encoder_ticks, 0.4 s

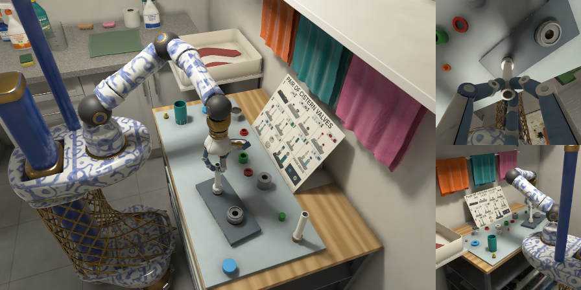R joints -15 57 -82 102 58 76 67, 424 -275 1016, -1 -1 -100, -85 -52 1, 13, tips 0 -14 146, 12 3 145, -9 15 146. Torso joints 585. Base. Camera 196 -955 1815, 23 68 -70, 95 -31 0
1876,2698,1115,3212,2711,2914,2814,13,0,-14,146,12,3,145,-9,15,146,585,0,0,2048

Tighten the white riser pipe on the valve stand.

1870,2712,1097,3215,2723,2930,2946,10,1,4,135,-14,8,132,5,-18,127,585,0,0,2048
